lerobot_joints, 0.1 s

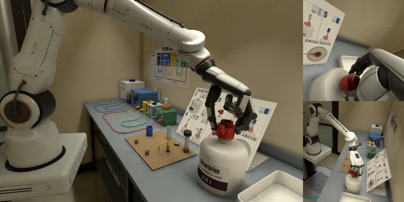R joints 3 13 101 -47 44 29, 685 -102 976, -7 -18 -98, 92 -40 1, 45, tips 23 32 177, 34 99 178, 9 99 177, -14 61 79, -31 59 72. Torso joints 444. Base. Camera 353 -560 1182, 17 96 -24, 99 -17 2
{"j1.pos": 2.6, "j2.pos": 13.4, "j3.pos": 101.0, "j4.pos": -47.4, "j5.pos": 43.7, "j6.pos": 29.3, "grip.pos": 33, "thumb_x.pos": 22.5, "thumb_y.pos": 32.5, "thumb_z.pos": 176.6, "index_x.pos": 34.0, "index_y.pos": 99.2, "index_z.pos": 178.3, "middle_x.pos": 9.4, "middle_y.pos": 99.3, "middle_z.pos": 177.4, "ring_x.pos": -14.2, "ring_y.pos": 61.3, "ring_z.pos": 79.4, "little_x.pos": -31.1, "little_y.pos": 59.4, "little_z.pos": 72.1, "t1.pos": 443.7, "forward.pos": 0.0, "left.pos": 0.0, "turn_left.pos": 0.0}

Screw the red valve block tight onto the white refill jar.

{"j1.pos": 2.6, "j2.pos": 13.6, "j3.pos": 101.2, "j4.pos": -47.6, "j5.pos": 43.3, "j6.pos": 29.8, "grip.pos": 22, "thumb_x.pos": 24.4, "thumb_y.pos": 52.4, "thumb_z.pos": 171.8, "index_x.pos": 32.7, "index_y.pos": 88.6, "index_z.pos": 176.1, "middle_x.pos": 9.0, "middle_y.pos": 89.9, "middle_z.pos": 174.6, "ring_x.pos": -14.4, "ring_y.pos": 61.7, "ring_z.pos": 79.0, "little_x.pos": -30.2, "little_y.pos": 58.6, "little_z.pos": 72.5, "t1.pos": 443.7, "forward.pos": -0.1, "left.pos": 0.0, "turn_left.pos": 0.0}
